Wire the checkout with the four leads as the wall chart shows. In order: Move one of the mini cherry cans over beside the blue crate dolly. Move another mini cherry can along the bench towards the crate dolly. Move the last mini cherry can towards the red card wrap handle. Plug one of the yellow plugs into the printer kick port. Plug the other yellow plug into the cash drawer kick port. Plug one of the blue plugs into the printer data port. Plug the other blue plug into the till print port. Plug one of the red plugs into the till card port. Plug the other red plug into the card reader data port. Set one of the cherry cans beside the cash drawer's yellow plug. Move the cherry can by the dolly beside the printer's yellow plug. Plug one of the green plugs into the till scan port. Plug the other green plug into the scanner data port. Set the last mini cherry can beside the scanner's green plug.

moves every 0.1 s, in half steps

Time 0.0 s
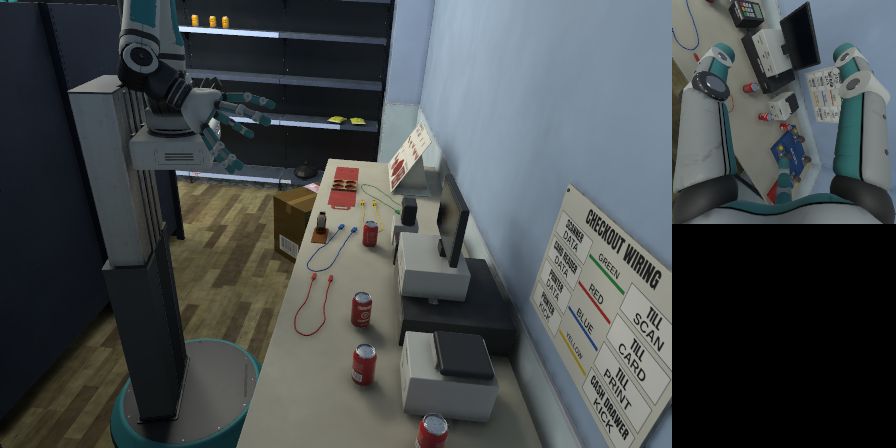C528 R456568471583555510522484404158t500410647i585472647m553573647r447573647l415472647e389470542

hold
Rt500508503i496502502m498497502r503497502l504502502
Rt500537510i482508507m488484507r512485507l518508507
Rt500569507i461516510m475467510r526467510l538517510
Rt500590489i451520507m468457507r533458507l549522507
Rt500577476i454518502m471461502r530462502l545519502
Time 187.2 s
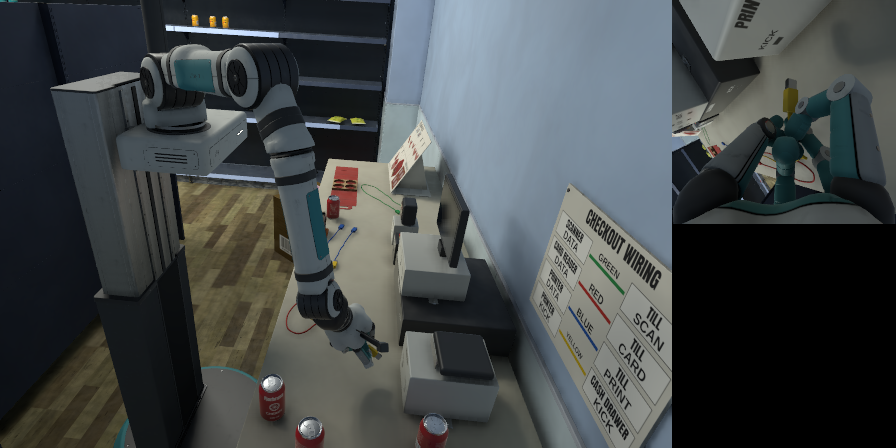C528 R525672428540581542408537516020t500522613i519490606m505507646r515481582l492497647e471528431

R499500504478480511500
R499500504478480511500
R497500503478480508500
R497498503476480507500
R497498503476478507500
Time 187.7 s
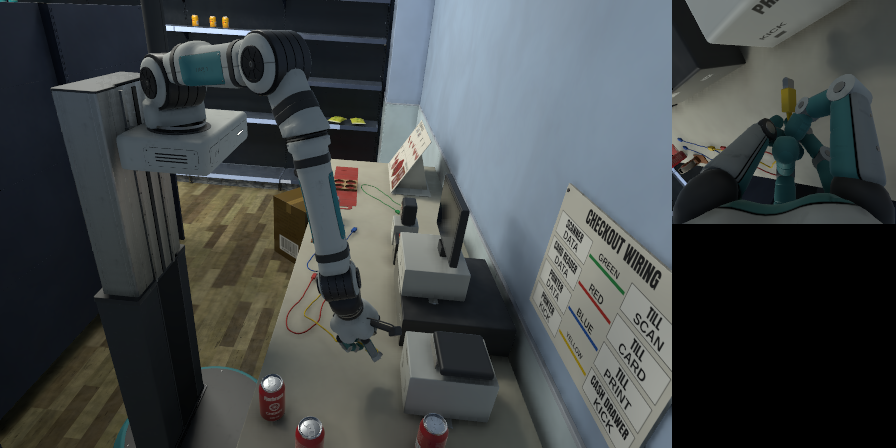C528 R525673428526592530405530491020t500522613i519490606m505507646r515481582l492497647e475523437

R499500504476478507500
R496500505478480505500
R496500505478480505500
R497500503478478505500
R497500503477478502500
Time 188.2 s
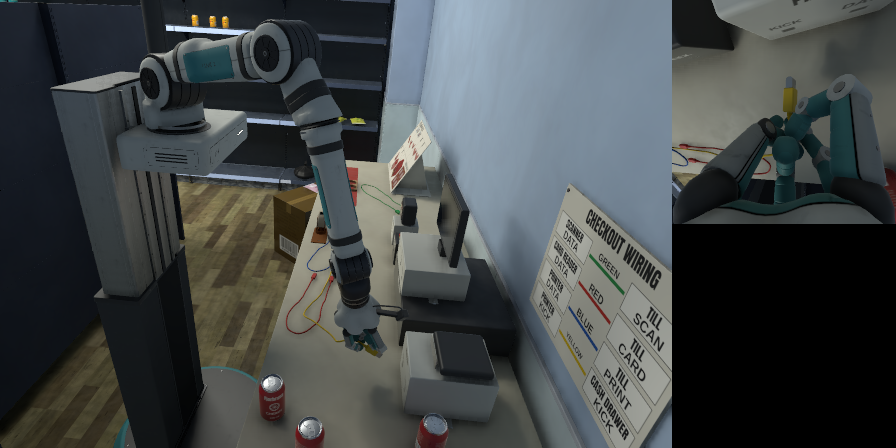C528 R524674428517598515408521467020t500522613i519490606m505507646r515481582l492497647e479520444

R496500505477478502500
R495500503479478501500
R496502505478478498500
R495502503478476498500
R495502503478476498500
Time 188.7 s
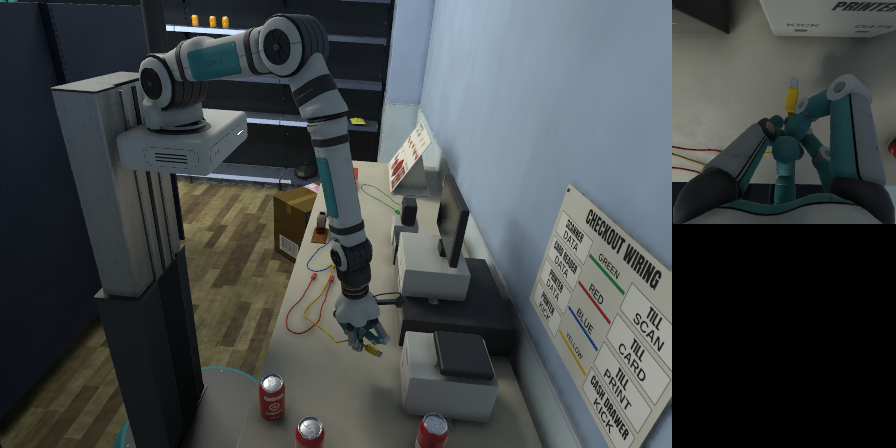C528 R524674429516599499416513447020t500522613i519490606m505507646r515481582l492497647e482518449

R495500503481478495500
R493500502485482496500
R494500501490486497500
R496502502491488495500
R496502502492488494500
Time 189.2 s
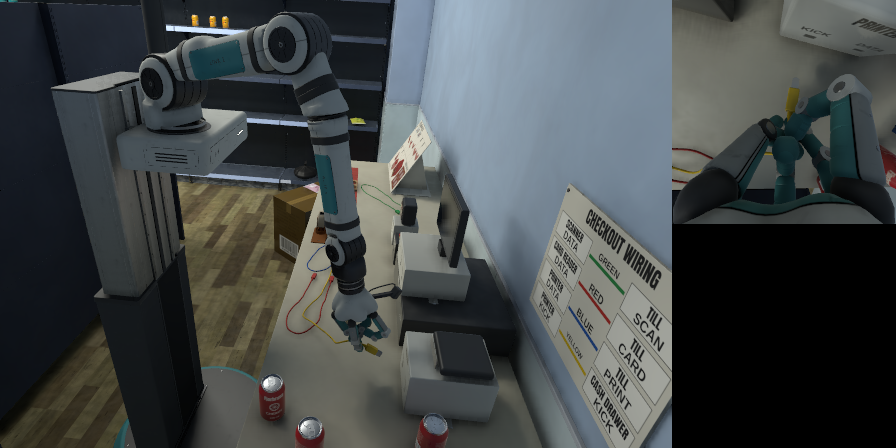C528 R524675429520597488427506431020t500522613i519490606m505507646r515481582l492497647e483517452

R494502501492484491500
R493502499490478490500
R492502501490476487500
R493502502490476484500
R493504502492476481500
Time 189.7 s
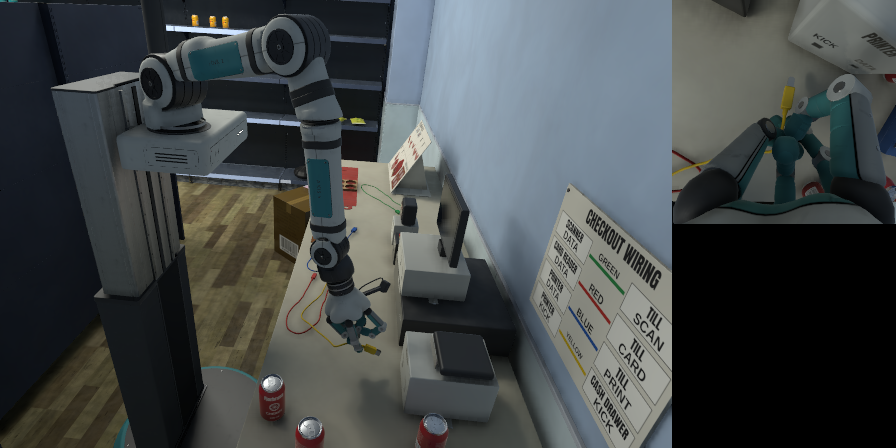C528 R523676429531594485442506419020t500522613i519490606m505507646r515481582l492497647e482518450

R494504501497478479500
R493502499500484482500
R494500501500488487500
R496500502499494492500
hold
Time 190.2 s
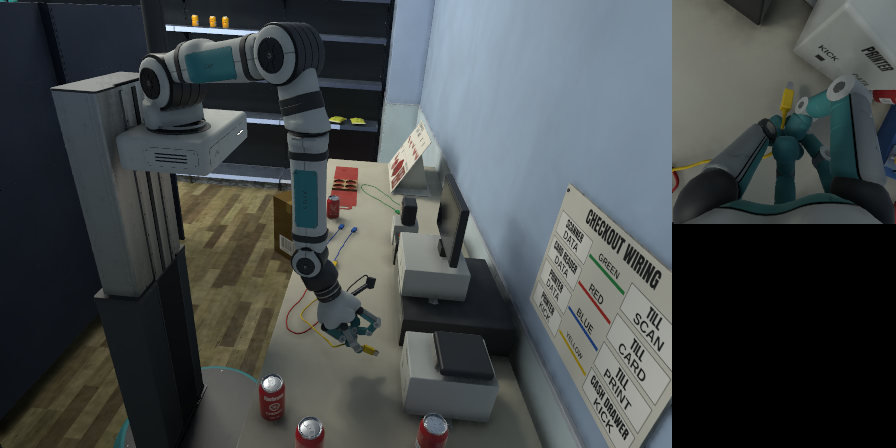C528 R522676429548587488457512411020t500522613i519490606m505507646r515481583l492497647e480521445

hold
hold
R498498499499506507500
R498498499499512514500
R501496498499516520500
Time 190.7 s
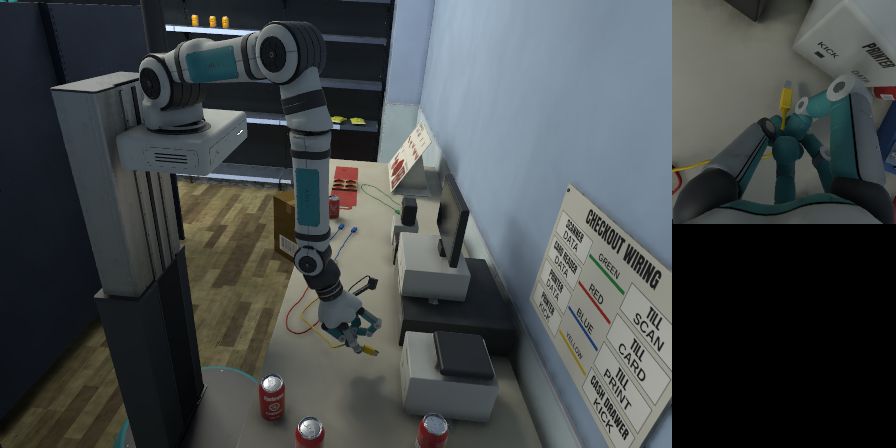C528 R522677429543589486452509413020t500522613i519490606m505507646r515481582l492497647e481520447

R501496498502520523500
R501494498505524519500
R498496499507524516500
R498496499510522513500
R498498499511522512500
